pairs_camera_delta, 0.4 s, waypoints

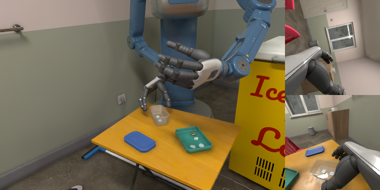R 81 62 1197, 17 93 -32, -98 13 -15, 115, tips 22 -2 177, 30 134 178, 6 133 178, -18 134 173, -40 143 148. L 80 -138 679, -91 -40 9, 31 -54 78, 114, tips 22 1 177, 30 -134 178, 6 -134 178, -17 -76 171, -48 -101 160. Camera 1105, -6 -92 -39

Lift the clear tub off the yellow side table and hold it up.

R: position x=+3 y=+30 z=+5 rotation rx=+0.2 ry=+0.0 rz=+0.0 grip=-10 thumb thumb_x=+0 thumb_y=+5 thumb_z=+0 index index_x=+0 index_y=-5 index_z=+0 middle middle_x=+0 middle_y=-8 middle_z=+0 ring ring_x=+0 ring_y=-8 ring_z=+0 little little_x=+0 little_y=+1 little_z=+0 | L: position x=+0 y=+0 z=+0 grip=+1 thumb thumb_x=+0 thumb_y=+0 thumb_z=+0 index index_x=+0 index_y=-1 index_z=+0 middle middle_x=+0 middle_y=+0 middle_z=+0 ring ring_x=+0 ring_y=+2 ring_z=-1 little little_x=+0 little_y=+0 little_z=+0
